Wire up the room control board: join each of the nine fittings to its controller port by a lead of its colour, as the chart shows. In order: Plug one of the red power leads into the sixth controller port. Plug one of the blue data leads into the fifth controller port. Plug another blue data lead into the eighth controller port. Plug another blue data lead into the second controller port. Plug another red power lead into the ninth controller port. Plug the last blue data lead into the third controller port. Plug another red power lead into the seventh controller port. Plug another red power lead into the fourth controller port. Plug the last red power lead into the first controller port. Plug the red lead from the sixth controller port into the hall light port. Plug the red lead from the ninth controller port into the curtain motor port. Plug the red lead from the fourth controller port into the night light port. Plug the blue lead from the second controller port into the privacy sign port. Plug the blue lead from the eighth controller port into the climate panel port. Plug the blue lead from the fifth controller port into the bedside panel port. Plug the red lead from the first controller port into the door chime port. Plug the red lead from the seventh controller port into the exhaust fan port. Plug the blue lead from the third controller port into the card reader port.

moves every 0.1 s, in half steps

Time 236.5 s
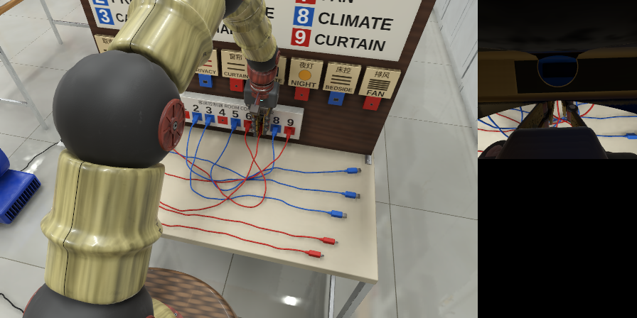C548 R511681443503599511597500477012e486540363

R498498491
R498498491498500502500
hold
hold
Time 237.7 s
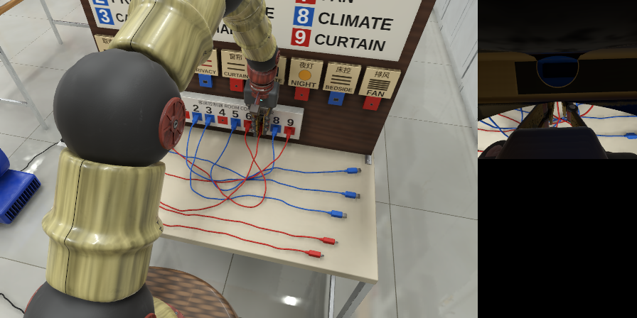C548 R511681443503599511597500477013e485540362

hold
hold
hold
R499492496
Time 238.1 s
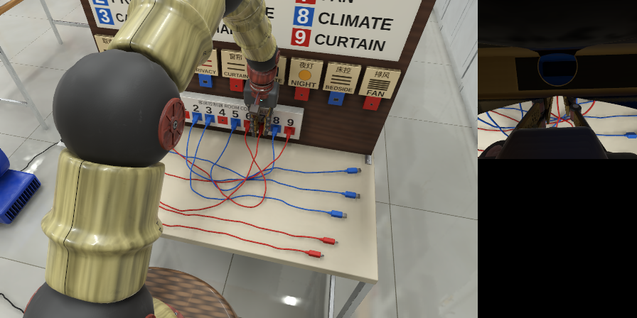C548 R511681443503599511597500477021e485540362

R496486489498500500500
R490476479498496500500
R480468471500490500500
R463462462500482500500
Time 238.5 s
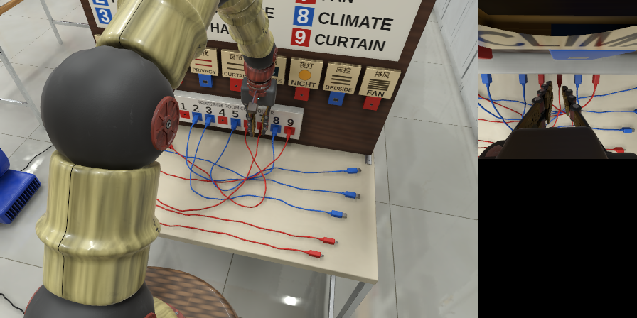C548 R508676439502599511598500482021e484535360

R445464450500476500500
R427474448500470500500
R412484453500466502500
R400494461498462502500
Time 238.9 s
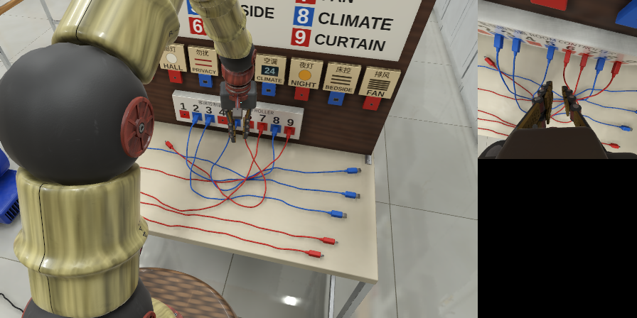C548 R492671428500599511600500505021e477525353

R396498470500462502500
R393502473500462502500
R391500473500462502500
R391500473500462502500
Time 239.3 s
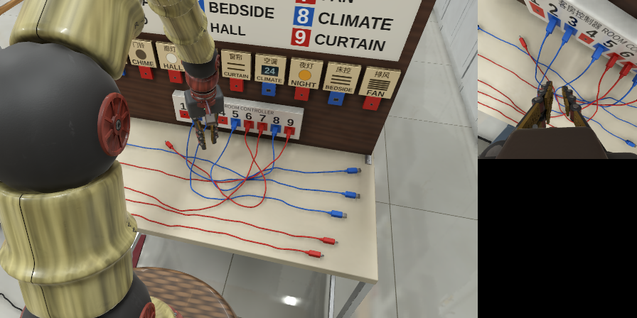C548 R472672423497599511596499529021e466522350

R393502473500462502500
R393500473500462502500
R393500473500462502500
R393500473500462502500
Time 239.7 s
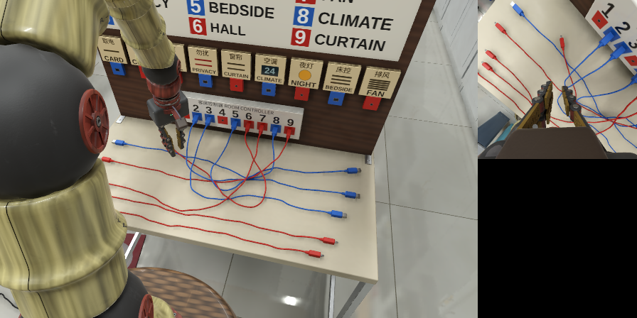C548 R446673417494599509582499557021e454520348

R393502473500464502500
R393502473502464502500
R393500475502462502500
R395502474499462504500
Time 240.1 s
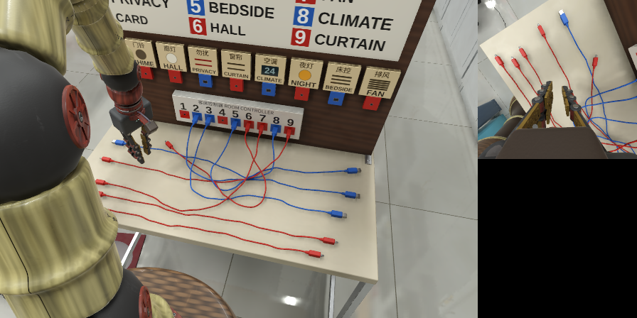C548 R423674412492599508563499577021e443520346

R396504472499462504500
R398514468500462502500
R403522465500462502500
R416536462500466502500
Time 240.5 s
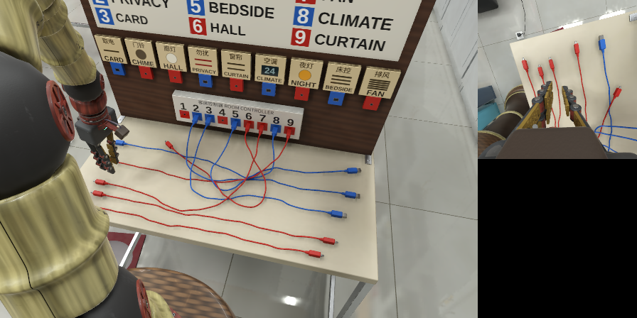C548 R402678405490599505540500592021e431523346

R428546462499470504500
R447554468499476504500
R466552478502484502500
R482542488502492502500
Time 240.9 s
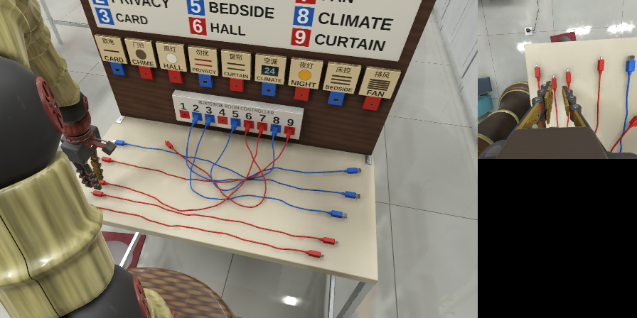C548 R391690400489599503525500597021e423530348

R493528494
R500514498
hold
R502496498
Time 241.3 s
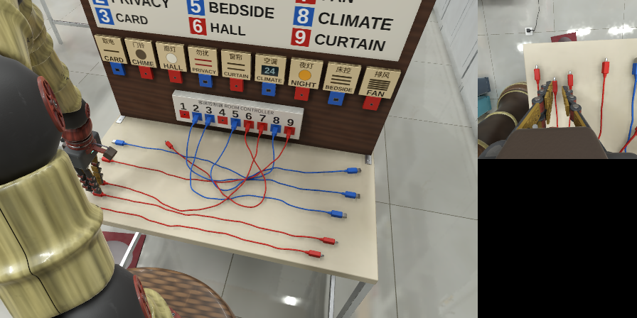C548 R391693400488599503525500597021e422534350

hold
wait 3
R504496499
hold
hold
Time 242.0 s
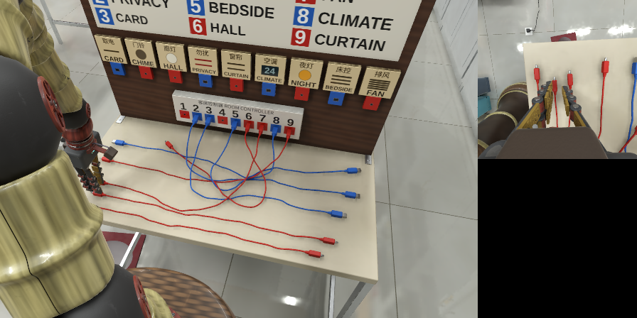C548 R391693400488599503525500597021e422534350

hold
R501502496
R504506493
R504514489
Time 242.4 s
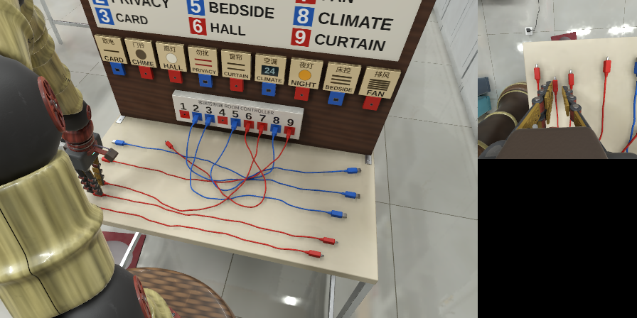C548 R391694399488599503525500597021e422534350

R504518489
R504522491
R503522495
R503516495
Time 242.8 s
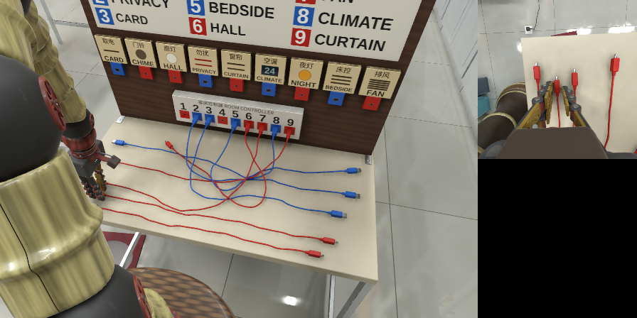C548 R392699398488599503525500597021e421538351

R503508496
hold
hold
R500498498500500500479
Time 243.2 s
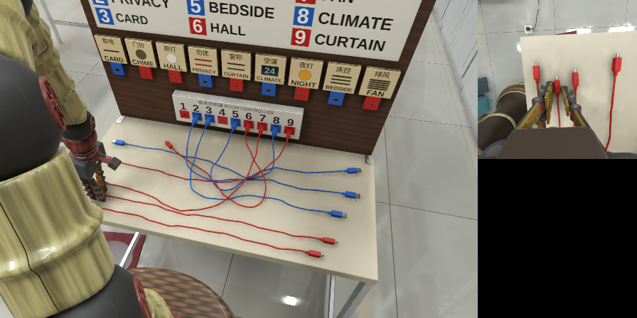C548 R392700398488599503525500597021e421539352

hold
hold
hold
hold
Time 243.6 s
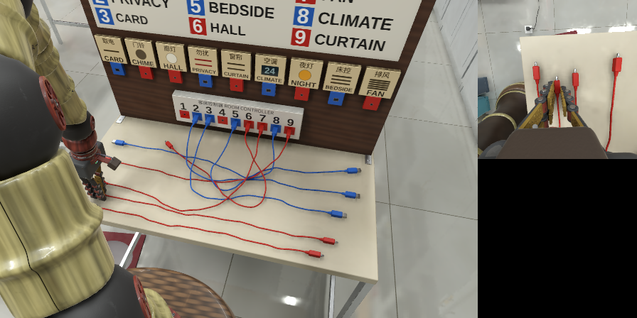C548 R392700398488599503525500597013e421539352

hold
hold
hold
hold
hold
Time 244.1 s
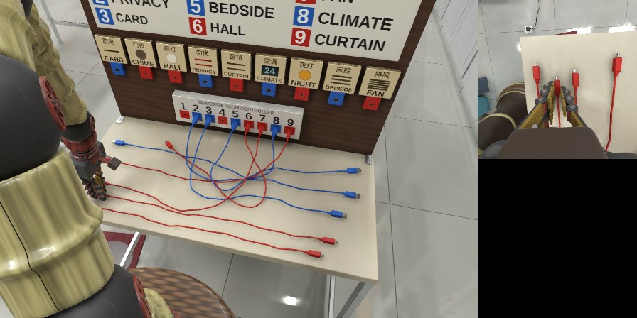C548 R392700398488599503525500597012e421539352

R505488497
R509480496500502500500
R516464493500508500500
R524452493500514500500
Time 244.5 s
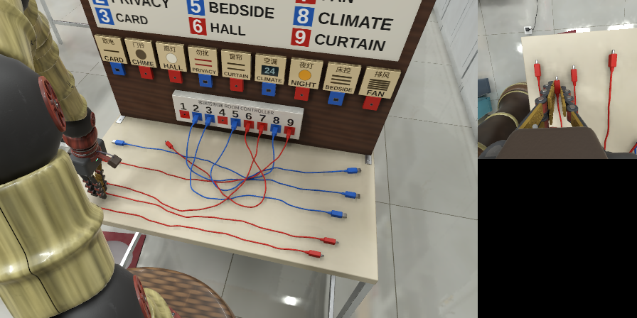C548 R394695397488599504529500596012e422536350

R536440493500522500500
R546438493498528500500
R556446504498534500500
R562456515500538500500
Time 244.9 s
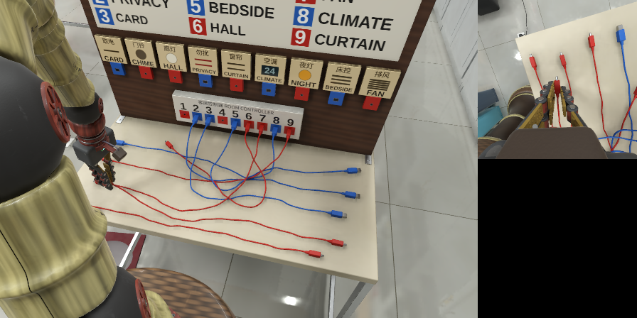C548 R404684397489599506549500587012e429525345

R568468527500538498500
R572478536500538498500
R575484540498538498500
R575486542500538498500
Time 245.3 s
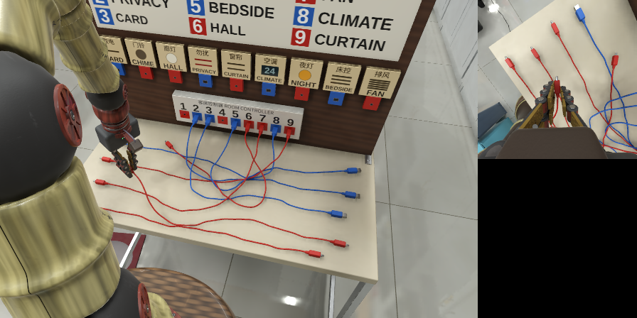C548 R419680406491599508571501570012e438522346

R575486540500538498500
R575486540500538498500
R577484543500538498500
R577484543500538500500
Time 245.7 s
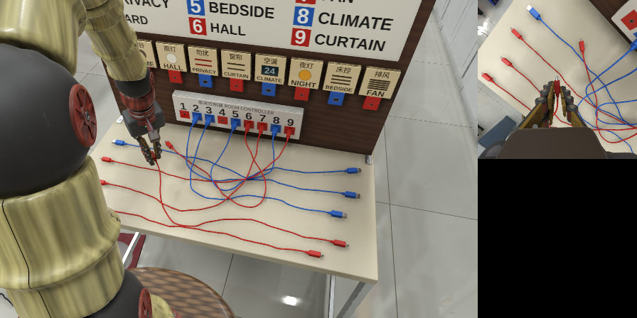C548 R433678414494599510586501551012e446522349

R575484542502538500500
R575486542502538498500
R575486540500536498500
R575486540500536498500
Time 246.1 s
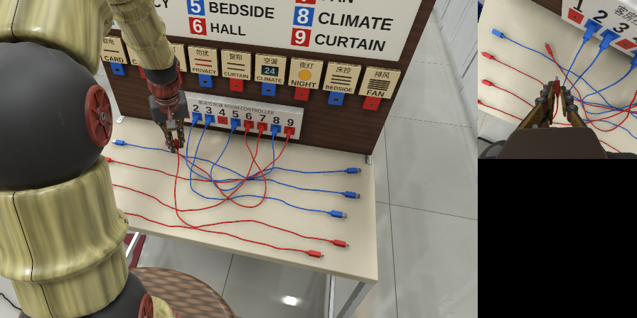C548 R450675424497599511597501522012e454523352

R575488542500538498500
R575494540500538498500
R574502538500538498500
R571508540502536498500
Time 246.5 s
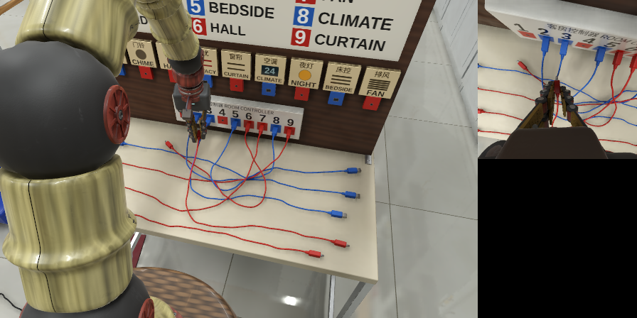C548 R466675434500599511600500494012e461527356

R563516540502532498500
R554520542500528498500
R542518542500520498500
R529512537502510500500
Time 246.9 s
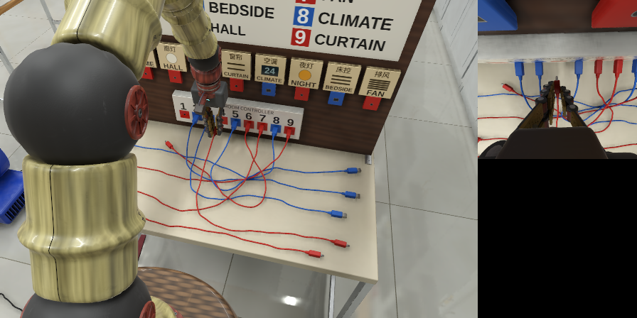C548 R476680443503599511597500477012e466534362

R517506526502504500500
R509500516
hold
R502496500
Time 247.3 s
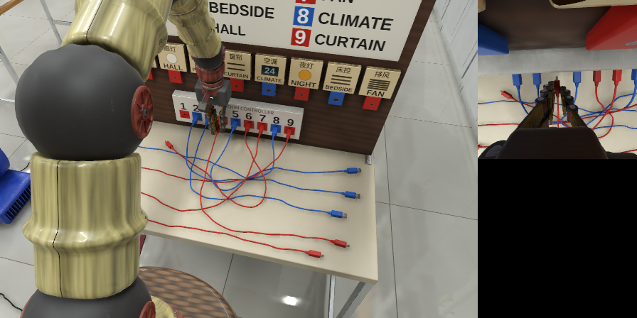C548 R478681446503599511597500476012e467537365

hold
hold
hold
R502496502
R503496505
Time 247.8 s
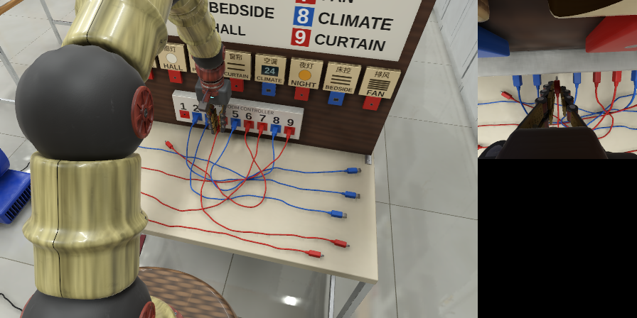C548 R478681447503599511597500476012e467537365

R503496507
R503496507502500500500
R505496507
R505496507
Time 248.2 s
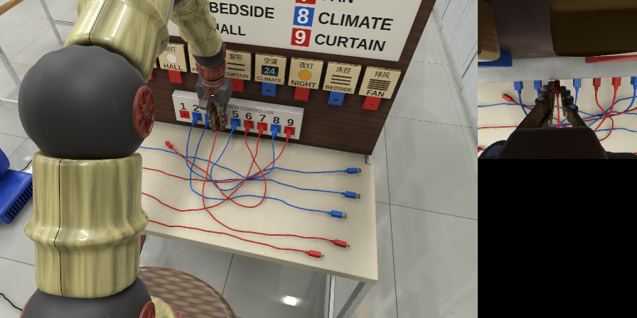C548 R478681449503599512597500476012e468538365

R505496507
R504496509
R503494513504500499500
R505492513
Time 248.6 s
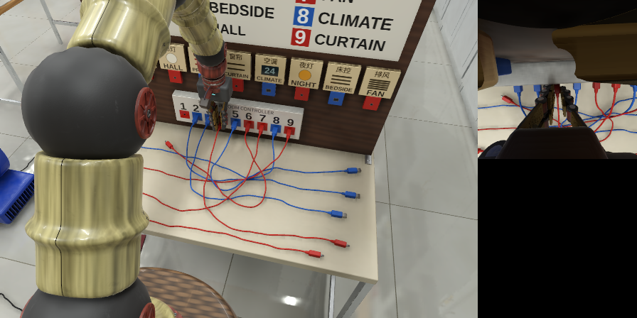C548 R479681450503599512597500476012e468540366

R505490517506500499500
R506490520
R506488522
R507488524506500499500
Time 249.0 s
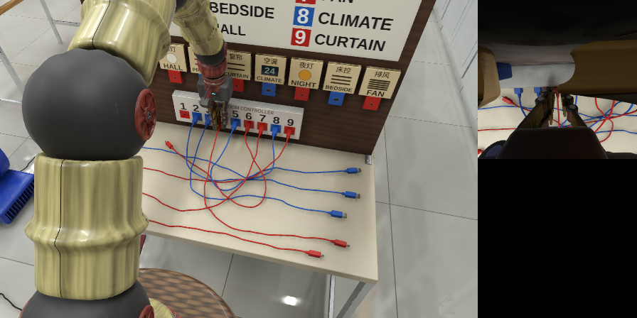C548 R479681451503599512597500475012e468541367

hold
hold
R504490511
R503492507504500499500
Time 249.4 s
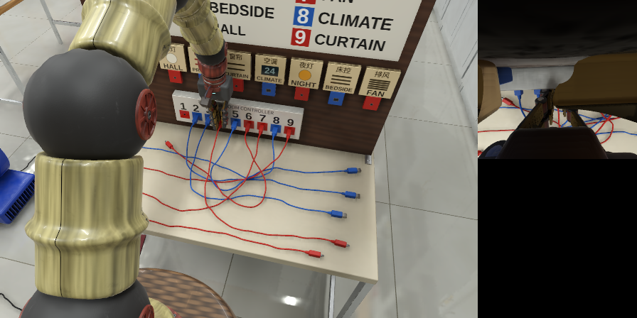C548 R479681452503599512597500476012e468541367

R502494502500500500500
R500496498
R499498494500500500500
R500498492
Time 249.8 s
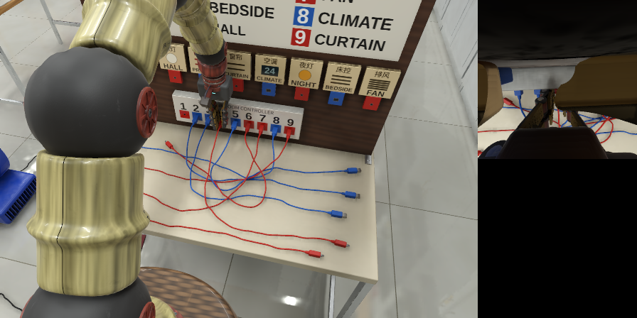C548 R479681452503599512597500475012e468540367

R500498492498500502500
hold
hold
R501496496500500500500
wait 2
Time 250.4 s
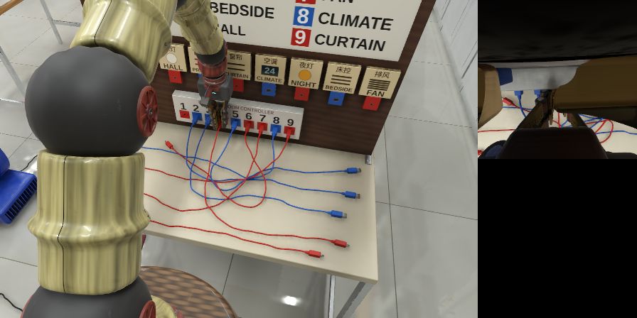C548 R479681452503599511597500475012e468540367

hold
R501496496500500500510
R501496496500500500508
hold
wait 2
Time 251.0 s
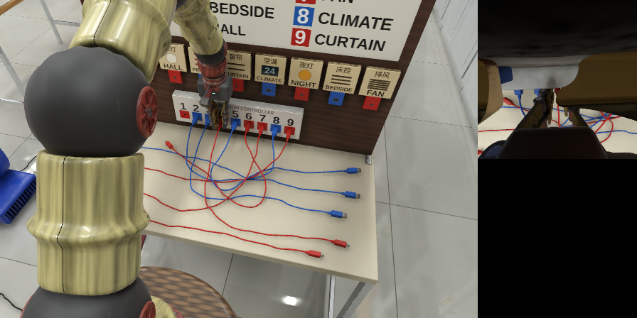C548 R479681451503599511597500475020e468540367

hold
R502496498
R501492494
R498486489
